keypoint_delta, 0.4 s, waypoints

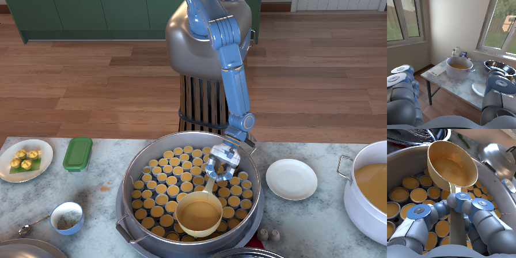R 27 1094 813, -45 58 -68, -89 -36 28, 0, tips 0 -11 111, 16 3 109, -19 10 113. L 487 756 1441, 43 7 -90, -89 -15 -43, 115, tips 0 72 116, 15 -71 117, -15 -71 117. Camera 1266, -3 72 69, 100 5 0

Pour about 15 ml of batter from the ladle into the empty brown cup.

R502493501497495497497494498t500512491i499499499m504490494 L500500501
